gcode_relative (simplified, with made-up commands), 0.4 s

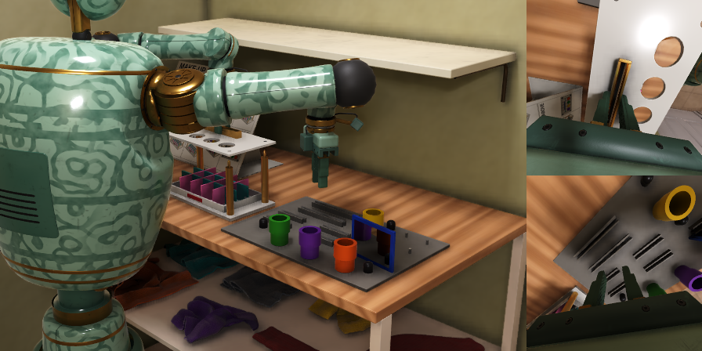R 436 -362 111, -1 0 -100, -72 -69 1, 29. L 499 -62 185, 0 0 -100, -94 33 0, 17. Base. Camera -1055 -1008 685, 83 44 -33, 47 -88 -1

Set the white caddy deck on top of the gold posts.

T2 G91 G1 X-1.3 Y0.5 Z-5.5 A0.0 B0.0 C0.0 S0.4
